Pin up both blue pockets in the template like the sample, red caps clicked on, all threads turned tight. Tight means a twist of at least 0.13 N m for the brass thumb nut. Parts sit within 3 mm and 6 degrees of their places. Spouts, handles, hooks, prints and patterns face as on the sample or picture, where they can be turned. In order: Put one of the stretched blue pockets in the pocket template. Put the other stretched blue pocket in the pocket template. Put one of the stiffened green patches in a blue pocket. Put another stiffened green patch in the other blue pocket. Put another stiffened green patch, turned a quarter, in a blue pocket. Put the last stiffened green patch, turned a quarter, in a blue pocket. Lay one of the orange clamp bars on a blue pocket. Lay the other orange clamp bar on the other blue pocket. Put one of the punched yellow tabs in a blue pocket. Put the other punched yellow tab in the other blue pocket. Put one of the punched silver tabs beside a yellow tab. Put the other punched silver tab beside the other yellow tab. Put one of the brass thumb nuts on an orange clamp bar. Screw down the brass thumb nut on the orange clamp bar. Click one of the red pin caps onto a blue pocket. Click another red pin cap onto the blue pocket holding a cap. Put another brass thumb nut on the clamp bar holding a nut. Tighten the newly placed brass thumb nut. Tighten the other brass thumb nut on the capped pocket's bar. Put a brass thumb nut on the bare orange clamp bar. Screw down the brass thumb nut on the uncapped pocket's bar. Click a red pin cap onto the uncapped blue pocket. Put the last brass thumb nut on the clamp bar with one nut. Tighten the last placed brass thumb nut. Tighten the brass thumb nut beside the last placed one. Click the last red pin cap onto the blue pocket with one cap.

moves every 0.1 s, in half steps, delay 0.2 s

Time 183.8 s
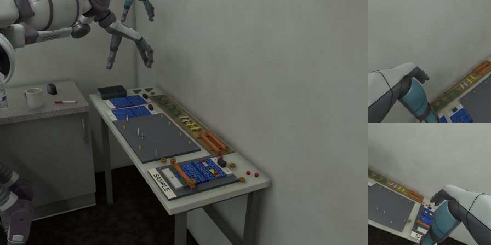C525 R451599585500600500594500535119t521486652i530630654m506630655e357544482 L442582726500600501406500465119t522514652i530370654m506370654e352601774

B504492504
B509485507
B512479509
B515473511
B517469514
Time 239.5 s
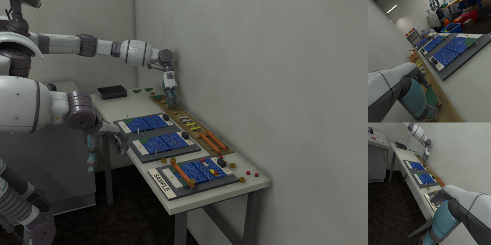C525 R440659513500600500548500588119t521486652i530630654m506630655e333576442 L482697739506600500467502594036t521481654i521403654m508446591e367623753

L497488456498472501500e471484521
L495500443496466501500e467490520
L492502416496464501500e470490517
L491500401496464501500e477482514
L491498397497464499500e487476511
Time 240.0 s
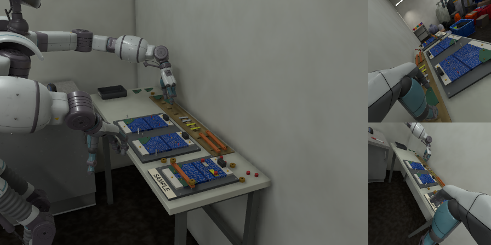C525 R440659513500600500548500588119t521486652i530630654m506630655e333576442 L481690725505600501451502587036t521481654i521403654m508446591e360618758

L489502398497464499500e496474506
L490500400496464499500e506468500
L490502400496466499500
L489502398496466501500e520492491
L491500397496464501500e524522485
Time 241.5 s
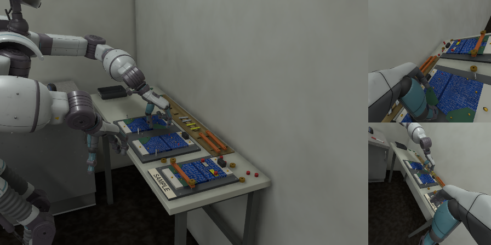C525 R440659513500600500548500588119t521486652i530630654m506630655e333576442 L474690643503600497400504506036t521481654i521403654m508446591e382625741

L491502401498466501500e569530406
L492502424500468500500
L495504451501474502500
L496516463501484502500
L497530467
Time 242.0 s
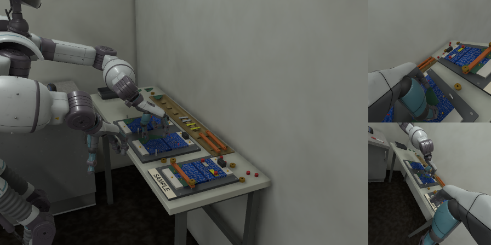C525 R440659512500600500548500588119t521486652i530630654m506630655e333576442 L472690617504600496403503474036t521481654i521403654m508446591e399633719

L498538477
L501536491e499514492
L500524500
hold
hold
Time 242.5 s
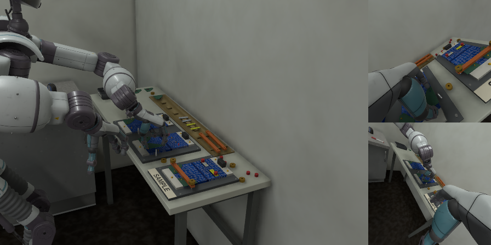C525 R440659513500600500548500588119t521486652i530630654m506630655e333576442 L472697610504600497406502467036t521481654i521403654m508446591e403639711

hold
L498500501
L496502501498502501500
L496506501
L498508501
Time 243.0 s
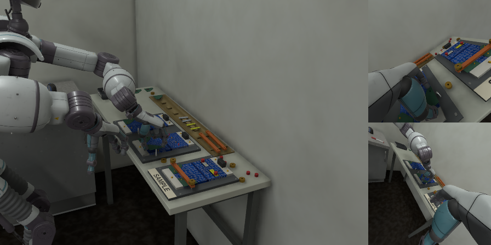C525 R440659513500600500548500588119t521486652i530630654m506630655e333576442 L471698611504600496405502468036t521481654i521403654m508446591e402639711

L499510498
L501510497
hold
L500502500
hold
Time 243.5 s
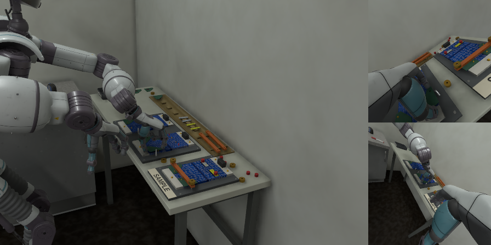C525 R440659513500600500548500588119t521486652i530630654m506630655e333576442 L471701610503600496405502468036t521481654i521403654m508446591e401641711

hold
hold
L501498502
L503498501500498500500
hold
hold
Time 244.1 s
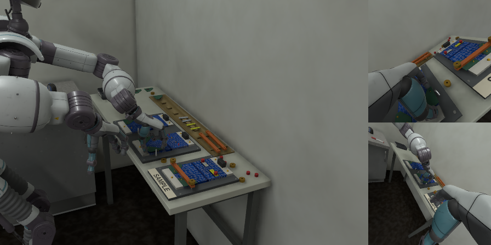C525 R440659513500600500548500588119t521486652i530630654m506630655e333576442 L471701611503600496405502468036t521481654i521403654m508446591e401641711

L500502500
hold
hold
hold
hold
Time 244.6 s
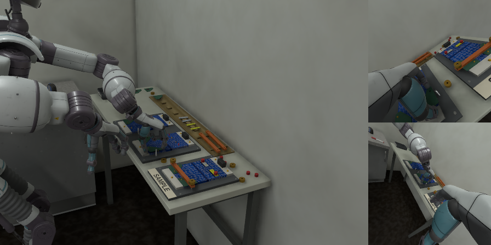C525 R440659513500600500548500588119t521486652i530630654m506630655e333576442 L471701611503600496405502467036t521481654i521403654m508446591e401641711

Lt501500500
Lt500501500i500499500
hold
Lt500502500i500498500
Li500498500
Lm500500501
Lm500500502
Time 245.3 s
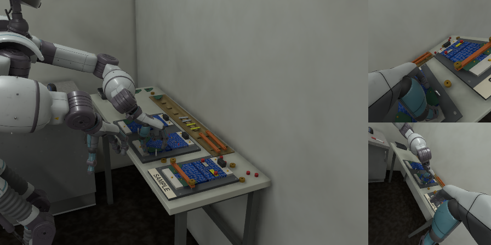C525 R440659513500600500548500588119t521486652i530630654m506630655e333576442 L471701611503600496405502467038t522482654i521402654m508446591e401641711

L500490500
L501470502e504480505
L500454517e500470519
L498450541500504500500e487466541
L495464559500510500500t499502500i500498500e473470561
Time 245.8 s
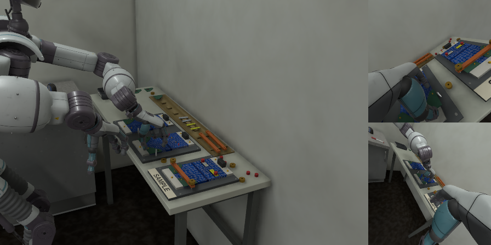C525 R440659513500600500548500588119t521486652i530630654m506630655e333576442 L471697611504600496405502467039t522483654i521401654m508446592e402639711

L497478569501522497500e460470572
L495496576502528499500e446476581
L498500590502528499500e435474587
L497502599502528499500e426472590
L494502604500528500500e421472587
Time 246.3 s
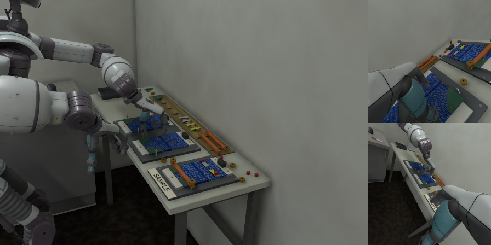C525 R440659513500600500548500588119t521486652i530630654m506630655e333576442 L470690628504600497401503483042t521485654i521399654m508446592e393631727

L495500606500528500500e418468580
L494500604500528500500e419468571
L496498603502528499500e423466563
L496500603502528499500e426466556
L496500603500526500500e428464549
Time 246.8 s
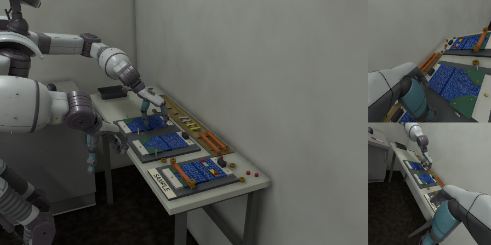C525 R440659513500600500548500588119t521486652i530630654m506630655e333576442 L468690656504600497401504510042t521485654i521399654m508446592e373623749

L496500603500526500500e434462540
L496500603502528499500
L496500603502528499500
L494500602503528501500
L494500604503528501500
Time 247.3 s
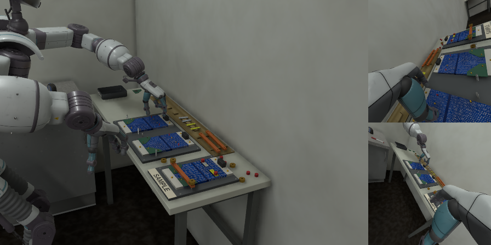C525 R440659513500600500548500588119t521486652i530630654m506630655e333576442 L467690684504600498407505535042t521485654i521399654m508446592e354613761

L496498603502528499500
L495500601500528500500e466500512
L495500601500528500500e475506509
L495500601502528499500
L493502600503528501500
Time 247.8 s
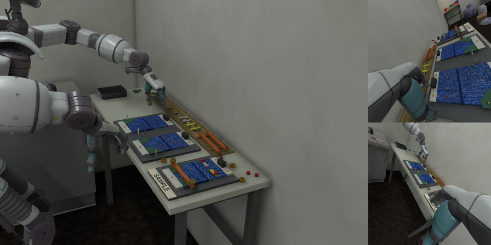C525 R440659513500600500548500588119t521486652i530630654m506630655e333576442 L465690711504600499419504558042t521485654i521399654m508446592e342610766

L495500599502528499500
L495502601502528499500e503514497
L495500601504528501500
L497498601504528501500
L495502599504528501500
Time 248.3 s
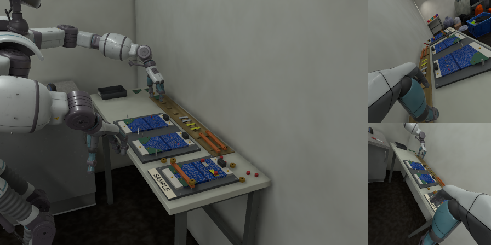C525 R440659513500600500548500588119t521486652i530630654m506630655e333576442 L463690739505600499436504577042t521485654i521399654m508446592e338615767

L495502601504528499500e536504487
L495502601504528501500e547500483
L497500588504526501500e555500481
L498502566504526501500e552500479
L498508549504520501500
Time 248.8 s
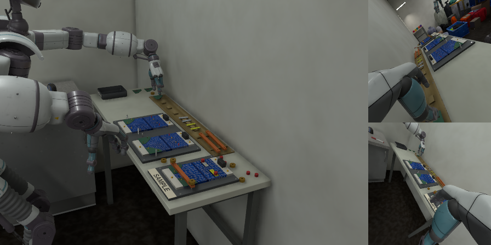C525 R440659513500600500548500588119t521486652i530630654m506630655e333576442 L461690766506600499458503591042t521485654i521399654m508446592e346617764

L499524539
L500536530
L500538517
L501530504
L502514499
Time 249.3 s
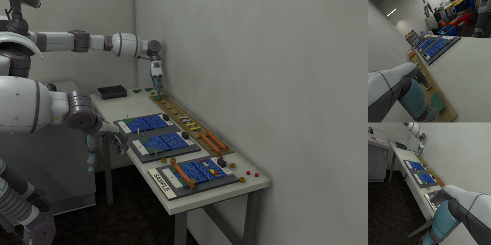C525 R440659513500600500548500588119t521486652i530630654m506630655e333576442 L461695778506600500469502595042t521485654i521399654m508446592e356620760

hold
hold
hold
hold
hold
L498500501
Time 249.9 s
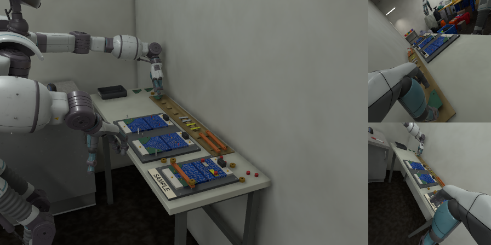C525 R440659513500600500548500588119t521486652i530630654m506630655e333576442 L461698778506600501469501595042t521485654i521399654m508446592e357622759

L498500501
hold
hold
L502516499
L502530499498500501500
L502532499
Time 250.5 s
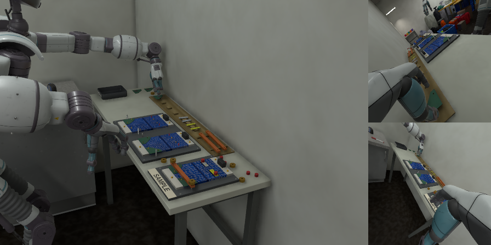C525 R440659513500600500548500588119t521486652i530630654m506630655e333576442 L461698778506600501469501595042t521485654i521399654m508446592e357622759

L502522499
L499512498
hold
hold
Lt500498500i500502500
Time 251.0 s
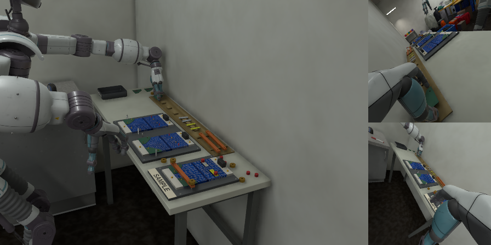C525 R440659513500600500548500588119t521486652i530630654m506630655e333576442 L461704778505600500469502595042t521485654i521399654m508446592e359625757

Lt500495500i500505500
Li500505500
Lt500499499i500501500
Lt500500499i500501500m500500499
Lt500499500
hold
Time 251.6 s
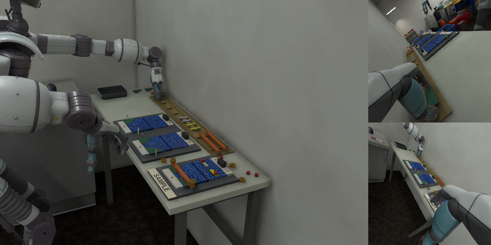C525 R440659513500600500548500588119t521486652i530630654m506630655e333576442 L461704778505600500469502595036t521481653i521403654m508446592e359625757

Lm500500499
Li500501500
L500498500
L500494500
L500492500
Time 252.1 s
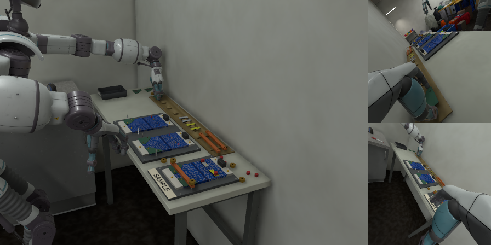C525 R440659513500600500548500588119t521486652i530630654m506630655e333576442 L461704778505600500469502595036t521481653i521403654m508446591e359625757

L500492500e501488502
L500490500
L500488500
L500494500
L501496502
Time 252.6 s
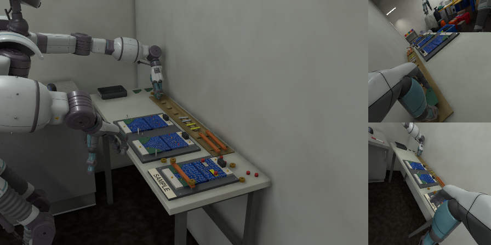C525 R440659513500600500548500588119t521486652i530630654m506630655e333576442 L461702778506600500469502595036t521481653i521403654m508446591e358623757

hold
hold
L499482498
L499462492
L496446470
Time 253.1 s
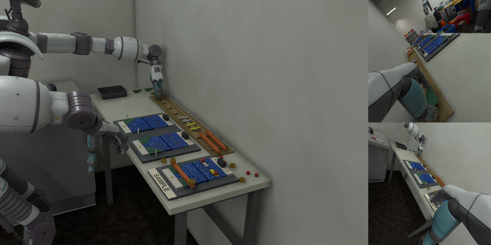C525 R440659513500600500548500588119t521486652i530630654m506630655e333576442 L461701778505600500469502595036t521481653i521403654m508446591e358623758

L491450450500498500500
L492466454498486501500
L494486466496474501500e449488522
L492500452496466501500e441488525
L489502427496464501500
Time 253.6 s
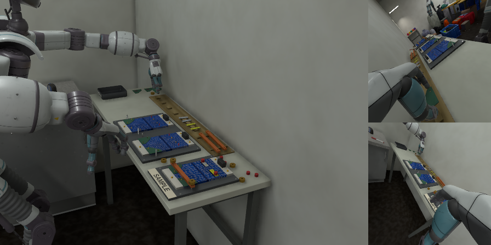C525 R440659512500600500548500588119t521486652i530630654m506630655e333576442 L460690769505600501462501593036t521481653i521403654m508446591e349618763

L486500412497464499500
L484500406497464499500
L486500405496462499500e446486515
L486500407496462499500e460478512
L486502407496464499500e469476509
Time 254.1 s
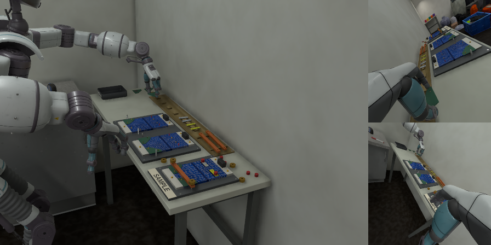C525 R440659513500600500548500588119t521486652i530630654m506630655e333576442 L457690748504600501434502575036t521481653i521403654m508446591e333615768

L486502407496464499500e477480506
L487502409497464499500e489478504
L486502412497466499500e497482503
L487500409496466499500e498510501
L484500408496464501500e503530497
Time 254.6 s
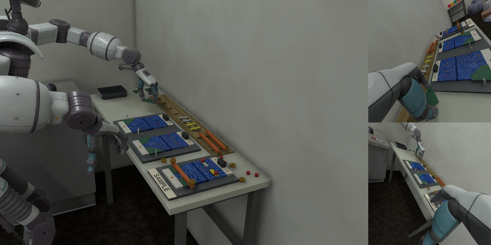C525 R440659513500600500548500588119t521486652i530630654m506630655e333575442 L453690723504600500413504549036t521481653i521403654m508446591e326609770

L487500409498464501500
L487500409497464499500
L488502407497462499500
L488500407497462499500
L486500407498464501500e558538477
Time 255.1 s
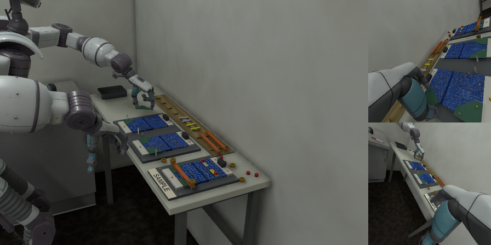C525 R440659513500600500548500588119t521486652i530630654m506630655e333576442 L450690699504600498402504518036t521481653i521403654m508446591e329614769

L486502407498464501500e567536474
L488500407498464501500e578540464
L487502409498464501500e585542457
L491500431498468501500
L494506458499474503500
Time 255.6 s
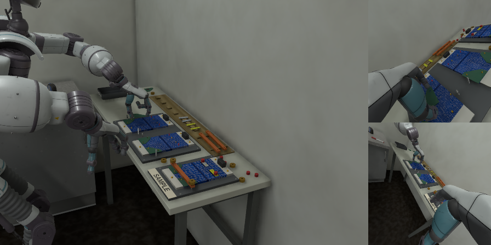C525 R440659513500600500548500588119t521486652i530630654m506630655e333575442 L447690674505600497402505483036t521481653i521403654m508446591e345626763

L494516470501486502500
L494530470
L496536478
L499536490
L499524498500500500500e501508496
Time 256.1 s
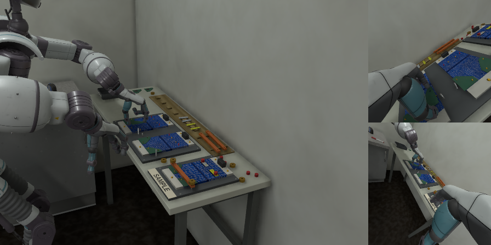C525 R440659513500600500548500588119t521486652i530630654m506630655e333576442 L445694662505600497405504468036t521481653i521403654m508446591e358634755

L500508500
hold
hold
L500502500498500501500
L500502500499500503500
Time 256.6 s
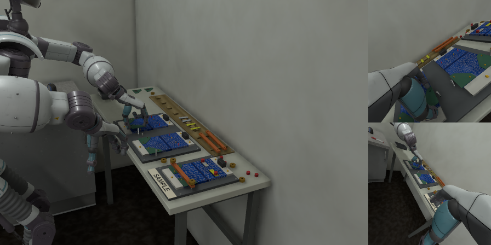C525 R440659513500600500548500588119t521486652i530630654m506630655e333576442 L445698662505600498405504468036t521481653i521403654m508446591e358636754

L498506501
L500508500
L500510500
L500510500
hold
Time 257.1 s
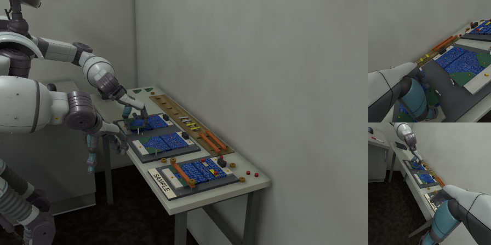C525 R440659513500600500548500588119t521486652i530630654m506630655e333576442 L445700662504600497405503468036t521481653i521403654m508446591e358637754

hold
hold
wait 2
Lt500501500i500499500
hold
Lt500502500i500499500
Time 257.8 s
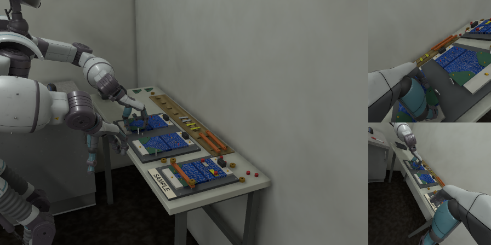C525 R440659513500600500548500588119t521486652i530630654m506630655e333576442 L445701662504600497405503468036t521481653i521403654m508446591e358638753

Li500498500
Lt500503500
Lt500503500
L500498500t500503500
L500484500
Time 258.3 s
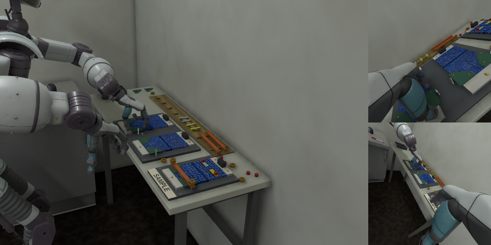C525 R440659513500600500548500588119t521486652i530630654m506630655e333576442 L445701662504600497405503468039t521482653i521401654m508446591e358638753

L506464498
L527452493t500499500m500500501e528472494
L550452485500498500500t500498500i500502500m500500502e549470483
L573468478501494502500t500494500i500505500e563484467
L586488472501494502500t500491500i500508500e571496454
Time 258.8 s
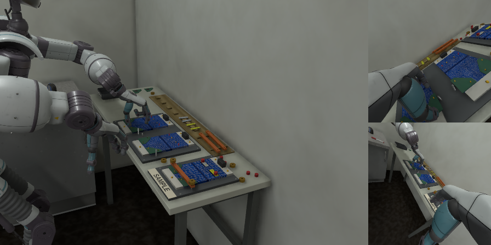C525 R440659513500600500548500588119t521486652i530630654m506630655e333576442 L448693661504600497405503468040t521484653i521401654m508446591e360635753

L591498470503494501500t500489500i501510500e571500449
L592500472502494499500t500489500i501511500e568502446
L592498472502494499500t500490500i501511500e564500446
L590498472502494499500t500501500i500501500e561498445
L590500472502494499500t501500500i500501500m500500499e560496443
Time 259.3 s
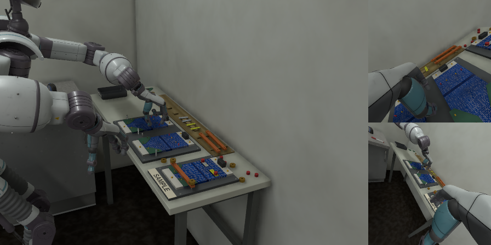C525 R440659513500600500548500588119t521486652i530630654m506630655e333575442 L472690654502600498407501463020t521471653i522414655m508446593e379632742

L592500472502494499500t500499500i500501500m500500501e557498440
L592500472501494497500t500495500i500504500e555496438
L592498472501494497500t500494500i500504500m500500501e553494435
L590500472502494499500t500498500i500501500m500500499e552496431
L592500472t500499500i500501500m500499500e551494427
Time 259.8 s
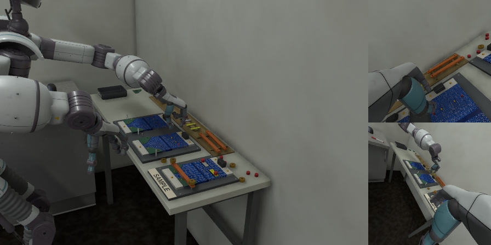C525 R440659513500600500548500588119t521486652i530630654m506630655e333576442 L496690647501600499409501458015t521467653i523418655m508446593e395631725

L592502472501496497500t500499500i500501500e547494424
L590500472501494497500m500500499e546492420
L582500475502492499500t500498500m500501500e542492420
L574502476501494497500t500499500e535492424
L557512482501496497500m500500501
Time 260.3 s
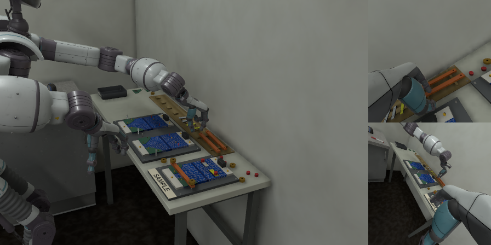C525 R440659513500600500548500588119t521486652i530630654m506630655e333576442 L521690640500600500412500453011t521464654i523420655m509445592e409629705

L541526490
L522538496
L509534501
L501522502
hold
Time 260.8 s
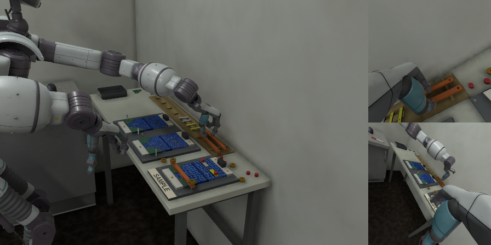C525 R440659513500600500548500588119t521486652i530630654m506630655e333576442 L533696636500600501413500451010t522464654i523420655m509446593e415630689

L498500501
hold
L500504500
L499516498
L499528498
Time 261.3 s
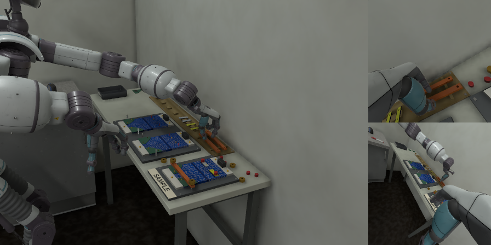C525 R440659513500600500548500588119t521486652i530630654m506630655e333576442 L532698636501600501413501451010t522464654i523420655m509446593e415632689

L499530498
L500522500
L498512501
L498504501
hold
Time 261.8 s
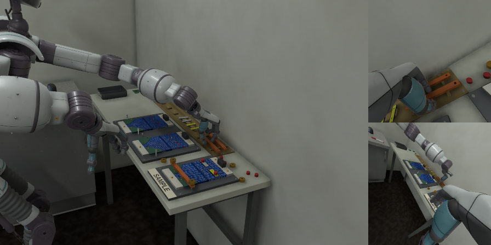C525 R440659513500600500548500588119t521486652i530630654m506630655e333576442 L532704636501600501413501451010t522464654i523420655m509446593e414635688

Lt500497500i500501500
Lt500494500i501504500
Lt500494500i501505500
Lt500494500i501505500
Li500505500
Lt500496499i500503499m500500499
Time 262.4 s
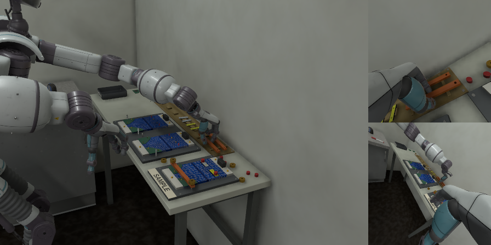C525 R440659513500600500548500588119t521486652i530630654m506630655e333576442 L532704636501600501413501451004t522459654i524423655m509446593e414635688

Lt500490497i501509497m500500496
Lt502484494i503515494
Lt502484494m500500496
Lt502484494i503516494m500500496
Lm500500496
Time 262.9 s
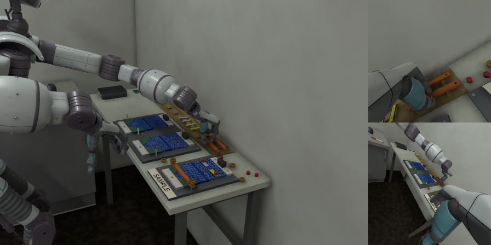C525 R440659513500600500548500588119t521486652i530630654m506630655e333576442 L532704636501600501413501451000t521456653i524425655m509446590e414635688

Lm500500496
hold
L500496500m500500496
L500482500e502484506
L498462501m500500496e503476514
